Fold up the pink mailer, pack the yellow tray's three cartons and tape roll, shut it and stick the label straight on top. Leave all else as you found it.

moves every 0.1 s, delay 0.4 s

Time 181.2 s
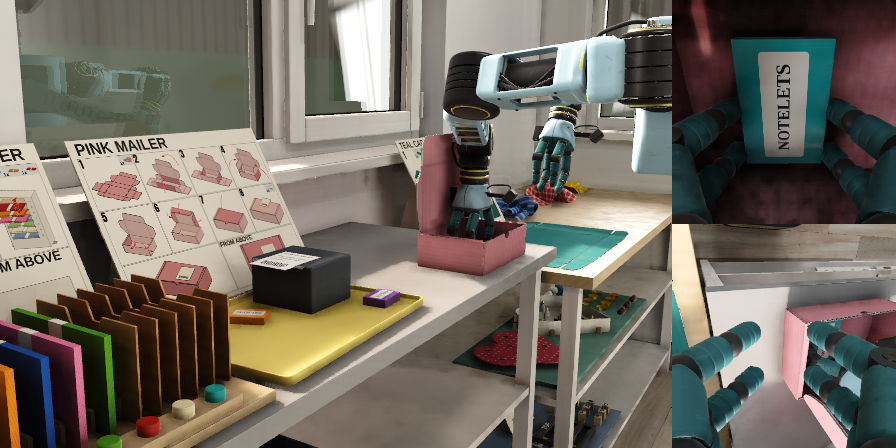C511 R611549624473591467452458423031t519477631i519524632m481523631r481477631e702495650 L569581609500600500442500418055t518536631i519464631m481465631r481536631e555499538

Lt500501500i500499500
L504496496
L510488491
L516479487
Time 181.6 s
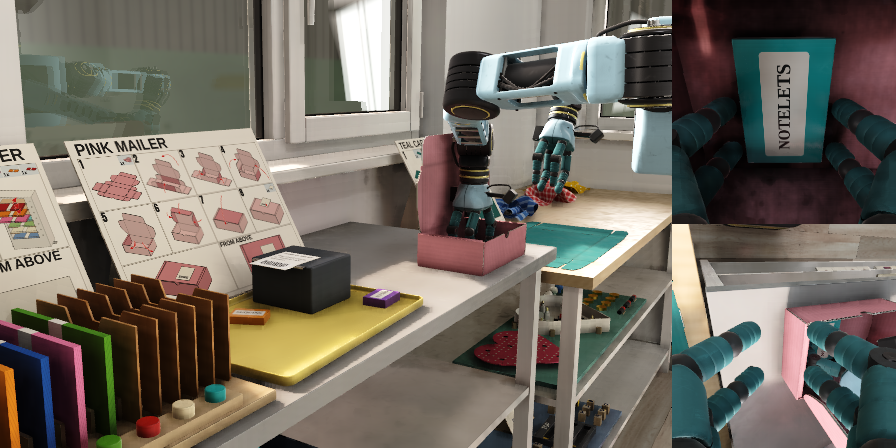C511 R611549624473591467452458423031t519477631i519524632m481523631r481477631e702495650 L569581609500600500442500418066t518541631i519459631m481459631r481541631e555499538

L519473486
L518464485e493476492
L514451484e492469489
L507446475499499500500e487466480
L501452459499497499500e480469466
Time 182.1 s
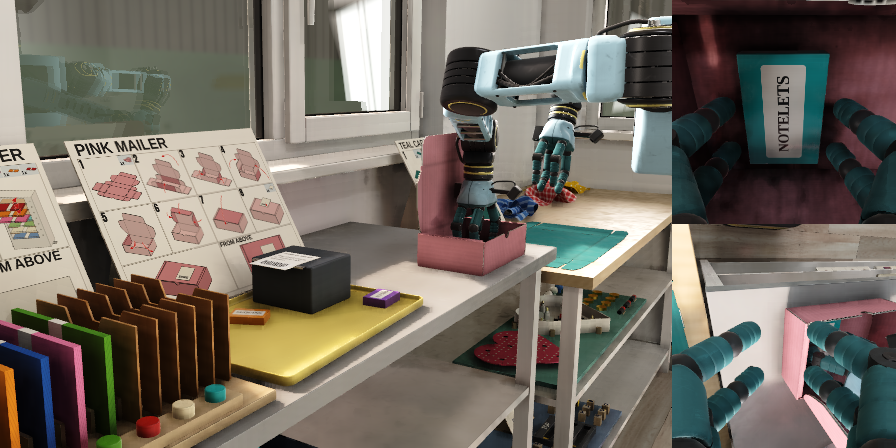C511 R611549624473591467452458423031t519477631i519524632m481523631r481477631e702495650 L572577607500600500442500418066t518541631i519459631m481459631r481541631e553497537

L490465445499492499500e475475453
L476478437499484499500e473482442
L465487435499477500500e475488435
L460492435499473500500e480492431
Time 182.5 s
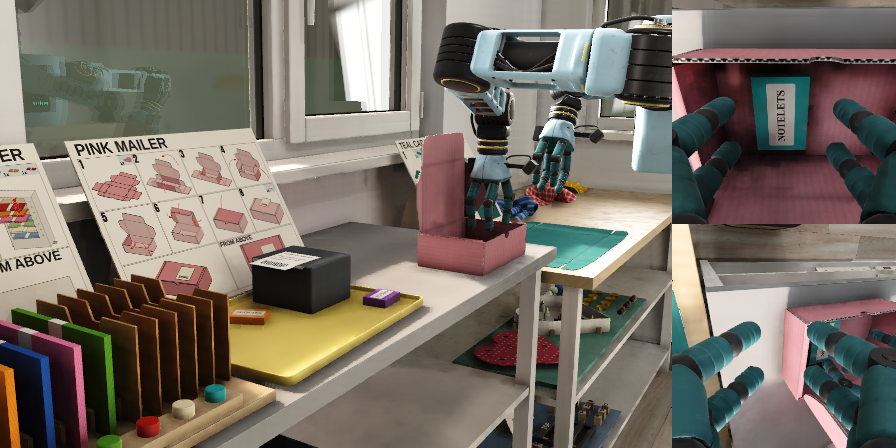C511 R611549624473591467452458423031t519477631i519524632m481523631r481477631e702495650 L577563601499600501442500418066t518541631i519459631m481459631r481541631e550487532

L459495436499472500500e486495430
L460496439498471500500e492498432
L458498442498467500500e498500437
L456501447498462501500
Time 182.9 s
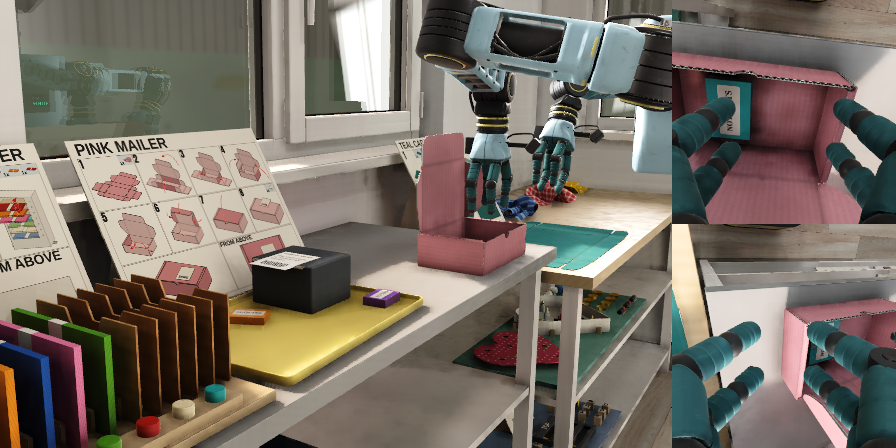C511 R611549624473591467453458423031t519477631i519524632m481523631r481477631e702495650 L570553582500600501455501411066t518541631i519459631m481459631r481541631e541479513

L454504452498457502500
L454507456497454503500
L453508459497453503500
L453508460497453504500e507507471
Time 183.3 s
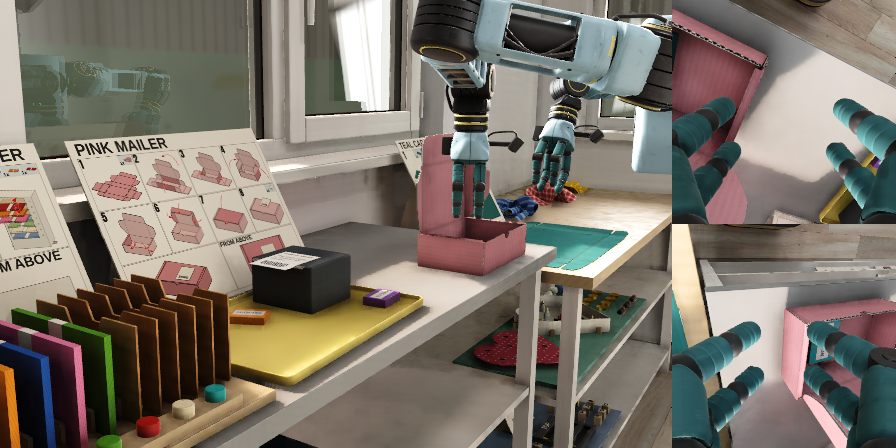C511 R611549624473591467452458423031t519477631i519524632m481523631r481477631e702495649 L556552562499600501488501401066t518541631i519459631m481459631r481541631e537478489

L453508461497453504500e508504472
L453508460497452504500e507505478
L462507467498460503500e506505483
L477505479
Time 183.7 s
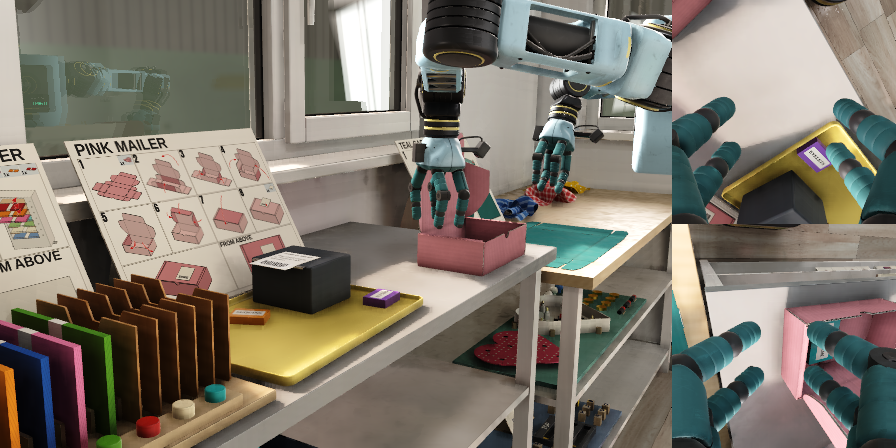C511 R611549624473591467452458423031t519477631i519524632m481523631r481477631e702495650 L540554546497600498539499408066t518541631i519459631m481459631r481541631e539481473

L490502490499490502500
L498500497
hold
hold
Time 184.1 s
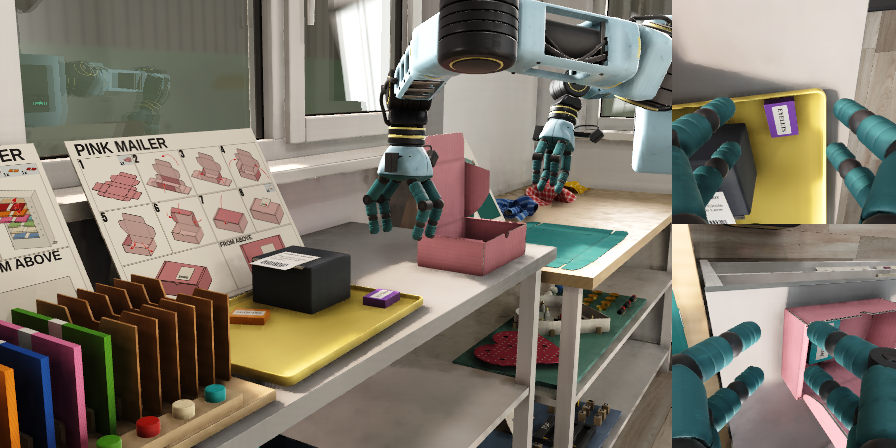C511 R611549624473591468452458423031t519477631i519524632m481523631r481477631e702494650 L525556534496600494581499441066t518541631i519459631m481459631r481541631e541483464

L500512500t500498500i500503500m500503500r500497500
L499525500500499500500t500494500i500509500m500509500r500491500
L499535499t500498500i500503500m500503500r500497500
L499536499t500493500i500509499m500509499r500491499
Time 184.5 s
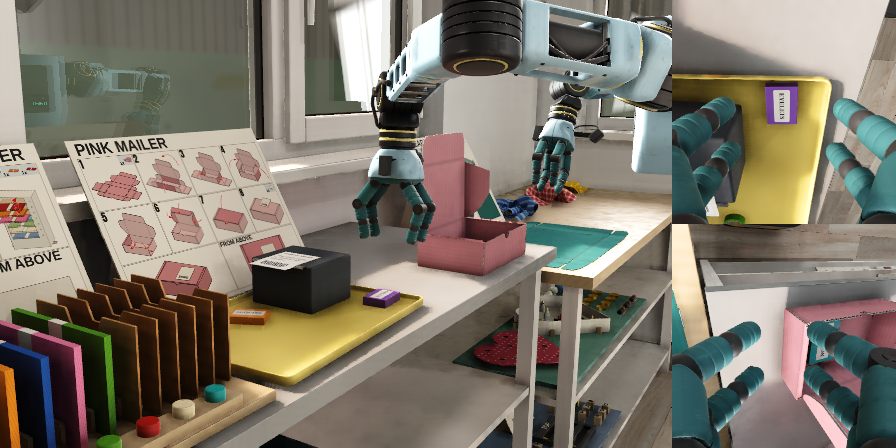C511 R611549624474591468452458422031t519477631i519524632m481523631r481477631e702495650 L522557531495600492586500449066t518541631i519459631m481459631r481541631e542483463

L500534499t500499500i500499500m500499500r500501500
L500531499r500502500
L501527499t500502500
L501522499e497504508
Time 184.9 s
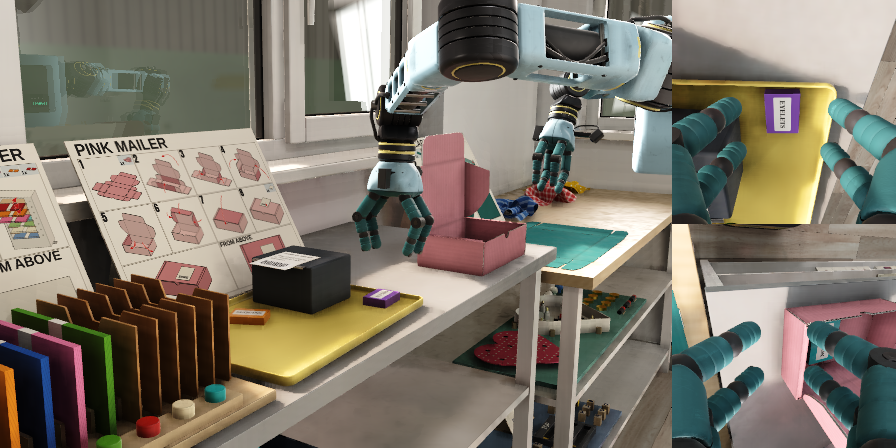C511 R611549624474591468452458422031t519477631i519524632m481523631r481477631e702495650 L522564532496600492586500449057t518538631i519464631m481464631r481536631e541485465

L501517499e498502505
L501513500
L501509500
hold
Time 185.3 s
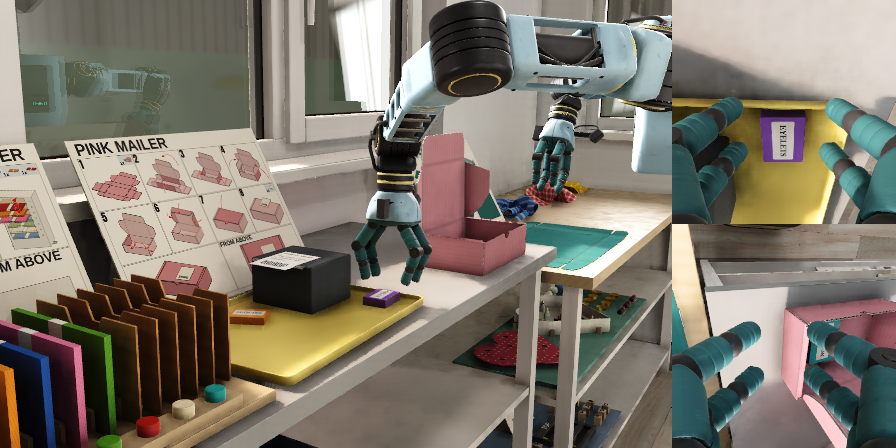C511 R611549624474591468452458422031t519477631i519524632m481523631r481477631e702495649 L522575532496600492586500449056t518536631i519464631m481464631r481536631e540489468

hold
hold
hold
hold
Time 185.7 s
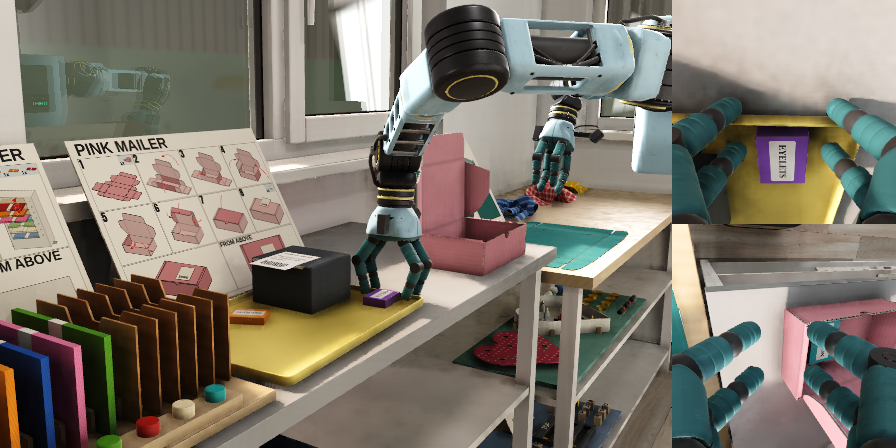C511 R611549624474591468452458422031t519477631i519524632m481523631r481477631e702495649 L522580532496600492586500449057t518537631i519463631m481463631r481537631e539490470

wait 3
Lt500495500i500505500m500505500r500495500
hold
Lt500495500i500505500m500505500r500495500
Lt500495500i500505500m500505500r500495500
Lt500495500i500505500m500505500r500495500
Lt500495500i500505500m500505500r500495500
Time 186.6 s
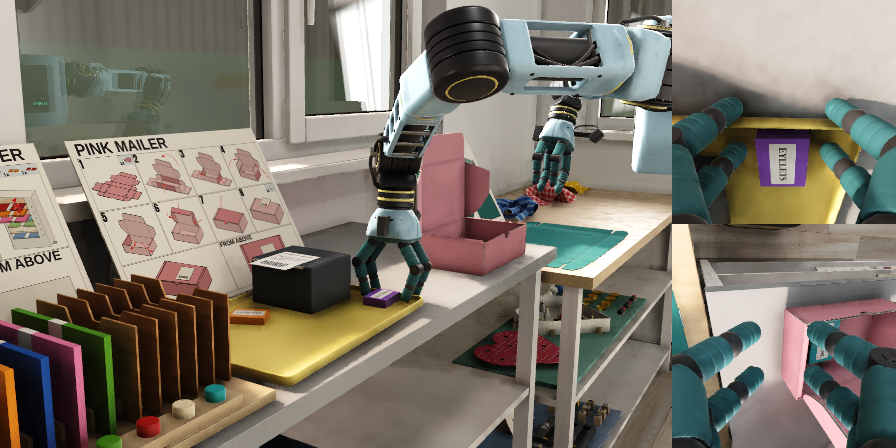C511 R611549624474591468452458422031t519477631i519524632m481523631r481477631e702495649 L522581532496600492586500449053t518534631i519465631m481465631r481535631e539490470

Lt500495500i500505500m500505500r500495500
Lt500495500i500505500m500505500r500495500
Lt500495500i500505500m500502500r500498500
Lt500495500i500505500m500500499r500501500
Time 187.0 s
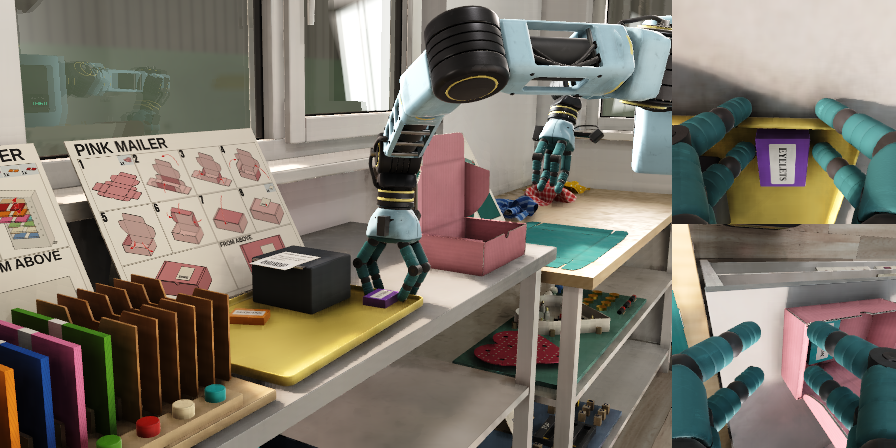C511 R611549624474591468452458422031t519477631i519524632m481523631r481477631e702495649 L522581532496600492586500449041t518528631i519471631m481471631r481529631e539490470

Lt500495500i500505500r500501500
Lt500495500i500505500m500501500
Lt500495500i500505500m500500501r500499500
Lt500495500i500505500m500499500
